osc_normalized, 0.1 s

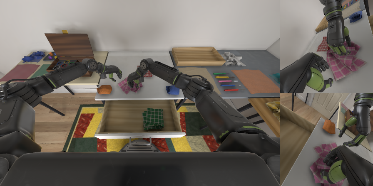R 544 43 806, -2 -10 -99, 18 98 -10, 22, tips 15 28 124, 21 65 125, 4 64 125, -13 64 122, -27 66 110. L 587 171 845, 7 -8 -99, -64 76 -11, 30, tips 15 -24 124, 21 -69 125, 4 -70 125, -13 -70 122, -28 -72 109. Base. Head 0 55. Camera 96 2 1363, 57 0 -82, 0 -100 0

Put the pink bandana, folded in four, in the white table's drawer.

[0.000, 0.000, 0.000, 0.000, 0.000, 0.000, 0.68, 0.000, 0.007, 0.000, 0.000, -0.015, 0.000, 0.000, -0.010, 0.000, 0.000, -0.013, 0.000, 0.000, -0.011, 0.000, 0.000, 0.000, 0.000, 0.000, 0.000, 0.000, 0.37, 0.000, 0.000, 0.000, 0.000, 0.000, 0.000, 0.000, 0.000, 0.000, 0.000, 0.000, 0.000, 0.000, 0.000, 0.000, 0.000, 0.000, 0.000, 0.000, 0.000]
